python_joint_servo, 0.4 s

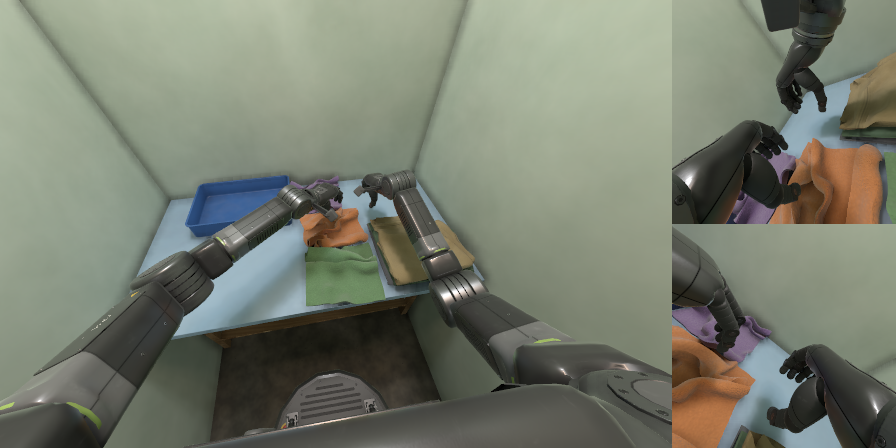R joints 39 13 -15 72 16 -58 6, 663 -211 128, 22 2 -97, 97 10 22, 52, tips 15 13 124, 21 80 126, 4 80 125, -12 80 122, -28 83 110. L joints 59 8 -68 61 43 -31 14, 631 -79 126, 26 -22 -94, -72 61 -34, 51, tips 15 -14 124, 21 -80 125, 4 -80 125, -12 -80 121, -28 -83 109. Torso joints 380. Base. Head -8 48. Camera 75 -9 670, 66 -9 -75, -14 -99 0
right.servo_j([0.678, 0.223, -0.270, 1.263, 0.274, -1.006, 0.102])
right.gripper.move(0.052)
right.move_thumb(0.015, 0.013, 0.124)
right.move_index(0.021, 0.080, 0.126)
right.move_middle(0.004, 0.080, 0.125)
right.move_ring(-0.012, 0.080, 0.122)
right.move_little(-0.028, 0.083, 0.110)
left.servo_j([1.025, 0.135, -1.193, 1.056, 0.756, -0.549, 0.243])
left.gripper.move(0.051)
left.move_thumb(0.015, -0.014, 0.124)
left.move_index(0.021, -0.080, 0.125)
left.move_middle(0.004, -0.080, 0.125)
left.move_ring(-0.012, -0.080, 0.121)
left.move_little(-0.028, -0.083, 0.109)
torso.move(0.380)
base.move(0.000, 0.000, 0.000)
head.move(-0.139, 0.839)

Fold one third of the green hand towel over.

right.servo_j([0.676, 0.232, -0.263, 1.257, 0.288, -0.998, 0.092])
right.move_thumb(0.015, 0.014, 0.124)
right.move_ring(-0.012, 0.081, 0.122)
left.servo_j([1.028, 0.118, -1.195, 1.040, 0.750, -0.550, 0.245])
left.move_thumb(0.015, -0.015, 0.125)
left.move_middle(0.004, -0.079, 0.125)
left.move_ring(-0.012, -0.080, 0.122)
base.move(-0.001, 0.020, 0.049)
